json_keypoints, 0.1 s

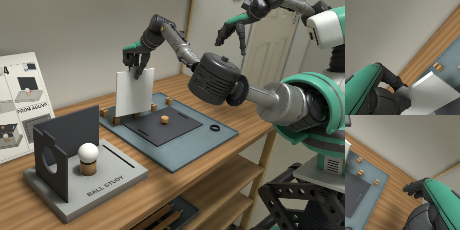R 454 76 1098, 0 0 -100, 100 0 0, 96, tips 15 -12 123, 21 106 124, 4 106 125, -13 107 122, -28 104 102. L 618 371 983, 2 15 -99, -100 6 -1, 0, tips 16 -38 124, 24 -53 126, 9 -53 125, -10 -42 56, -22 -42 51. Base. Camera -208 1022 1395, 61 -64 -47, -67 -73 12
{"right": {"points": [454.4, 76.2, 1218.0, 396.2, 76.3, 1098.2, 512.2, 76.3, 1097.9], "thumb": [14.9, -12.0, 123.1], "index": [21.1, 105.6, 124.2], "middle": [3.9, 106.3, 125.3], "ring": [-12.6, 106.7, 121.6], "little": [-28.2, 104.3, 102.2]}, "left": {"points": [615.8, 353.1, 1102.2, 607.7, 371.1, 983.4, 627.7, 369.9, 983.6], "thumb": [16.1, -38.1, 124.3], "index": [24.1, -52.7, 126.2], "middle": [9.0, -53.5, 124.6], "ring": [-10.0, -41.9, 56.0], "little": [-21.9, -41.6, 50.9]}, "base": [0.0, 0.0, 0.000]}

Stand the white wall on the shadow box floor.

{"right": {"points": [453.6, 76.6, 1218.3, 395.5, 76.6, 1098.3, 511.5, 76.6, 1098.2]}, "left": {"points": [575.9, 352.3, 1104.2, 570.5, 370.9, 985.3, 590.0, 366.5, 985.4], "thumb": [20.8, -68.9, 109.3], "index": [19.9, -37.0, 119.5], "middle": [5.2, -41.0, 117.3], "ring": [-10.2, -41.4, 56.7], "little": [-21.3, -41.2, 51.0]}, "base": [0.0, 0.1, 0.000]}
